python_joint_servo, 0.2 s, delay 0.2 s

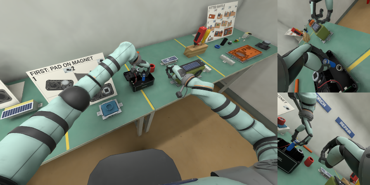R joints 14 54 -15 122 23 -32 52, 530 -236 156, 63 29 -72, 69 20 69, 0, tips 14 33 90, 16 42 92, 5 37 57. L joints 76 4 -37 50 84 -80 -5, 577 -120 109, 0 1 -100, -30 95 1, 11, tips 13 -25 104, 21 -48 106, 5 -49 105. Torso joints 238. Base. Head -8 47. Camera 140 -15 552, 57 -10 -81, -15 -99 2
right.servo_j([0.245, 0.938, -0.261, 2.124, 0.404, -0.564, 0.904])
right.gripper.move(0.000)
right.move_thumb(0.014, 0.033, 0.090)
right.move_index(0.016, 0.042, 0.092)
right.move_middle(0.005, 0.037, 0.057)
left.servo_j([1.323, 0.069, -0.645, 0.879, 1.465, -1.400, -0.088])
left.gripper.move(0.011)
left.move_thumb(0.013, -0.025, 0.104)
left.move_index(0.021, -0.048, 0.106)
left.move_middle(0.005, -0.049, 0.105)
torso.move(0.238)
base.move(0.000, 0.000, 0.000)
head.move(-0.147, 0.818)

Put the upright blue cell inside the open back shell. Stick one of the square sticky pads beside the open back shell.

right.servo_j([-0.017, 0.836, -0.076, 2.217, 0.167, -0.338, 0.815])
right.move_thumb(0.014, 0.035, 0.089)
right.move_index(0.016, 0.041, 0.091)
right.move_middle(0.005, 0.037, 0.056)
left.servo_j([1.292, 0.044, -0.653, 0.826, 1.427, -1.327, -0.161])
left.gripper.move(0.000)
left.move_thumb(0.015, -0.031, 0.103)
left.move_index(0.019, -0.042, 0.103)
left.move_middle(0.005, -0.048, 0.105)
